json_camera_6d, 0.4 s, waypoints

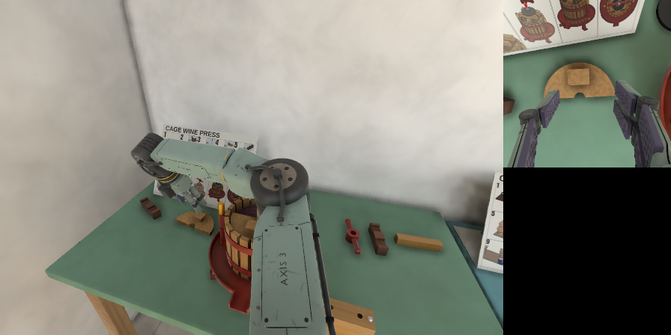R -198 113 772, 21 63 75, 87 24 -44, 70. Base. Camera 616, 0 -86 -51
{"arm": {"position": [-0.198, 0.113, 0.772], "rotation": [0.455, -0.742, 0.492, 0.866, 0.240, -0.438], "gripper": 0.070}, "base": [0.000, 0.000, 0.000]}

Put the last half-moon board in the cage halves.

{"arm": {"position": [-0.203, 0.114, 0.799], "rotation": [0.413, -0.774, 0.480, 0.890, 0.232, -0.393], "gripper": 0.070}, "base": [0.000, 0.000, 0.000]}
